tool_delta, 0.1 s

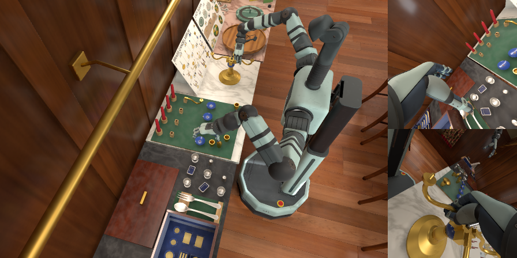R 264 1192 1318, 1 99 -14, -31 -13 -94, 0, tips 14 39 103, 21 44 106, 4 38 101, -9 37 47. L 37 989 626, 0 100 0, 94 0 -35, 81, tips 13 10 103, 18 -89 104, 3 -89 105, -11 -90 102. Base. Camera 1344, -2 83 56, 100 2 0

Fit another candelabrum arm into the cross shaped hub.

R500500500500500500516t499483501i499512498m500514503r500499504 L500500500 B500500500
